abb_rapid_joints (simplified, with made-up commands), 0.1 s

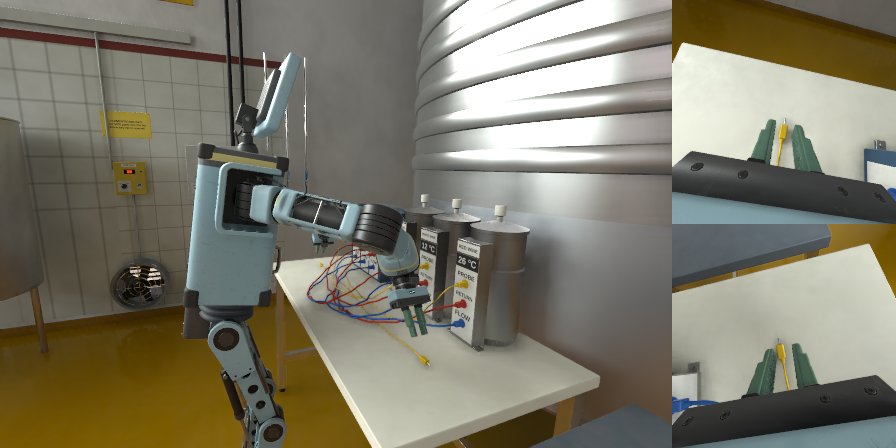R joints 90 50 -112 99 -121 91 -33, 424 -409 89, 0 -57 -82, -100 -1 1, 24. L joints 87 59 -109 95 -126 85 -45, 431 496 90, 2 57 -82, 100 -3 0, 24. Torso joints 512. Base. Camera -92 -1095 546, 35 92 -18, 93 -36 1
T_ROB_R: MoveAbsJ [90.1,50.1,-112.5,99.3,-121.1,91.3,-32.7], v10, fine, tool0;
T_ROB_R: g_MoveTo 24.0;
T_ROB_L: MoveAbsJ [87.5,59.4,-108.7,94.9,-126.3,85.4,-45.2], v10, fine, tool0;
T_ROB_L: g_MoveTo 24.0;
Set_torso [512.3];
Set_base [0.0,0.0,0.0];

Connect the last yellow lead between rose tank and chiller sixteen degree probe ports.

T_ROB_R: MoveAbsJ [88.5,48.9,-113.4,94.5,-122.2,87.5,-34.5], v300, fine, tool0;
T_ROB_L: MoveAbsJ [85.3,57.2,-108.7,90.4,-126.2,83.2,-44.5], v200, fine, tool0;
Set_base [-0.1,0.0,0.0];
